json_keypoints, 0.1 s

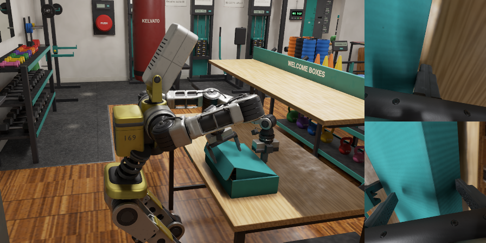R 357 -35 122, 40 0 -92, -92 0 -40, 110. L 539 -34 52, 0 0 -100, 100 -2 0, 0. Base. Camera -178 -1321 750, 23 91 -33, 97 -24 2
{"right": {"points": [308.7, -34.6, 232.2, 416.3, -35.1, 148.3, 297.2, -34.8, 96.2]}, "left": {"points": [539.5, -34.4, 171.8, 549.3, -34.5, 51.8, 529.3, -34.1, 51.8]}, "base": [0.0, 0.0, 0.000]}

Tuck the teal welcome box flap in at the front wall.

{"right": {"points": [313.6, -34.6, 240.7, 421.7, -35.1, 157.7, 303.5, -34.7, 104.7]}, "left": {"points": [539.3, -34.5, 171.6, 549.0, -34.6, 51.5, 529.0, -34.2, 51.6]}}
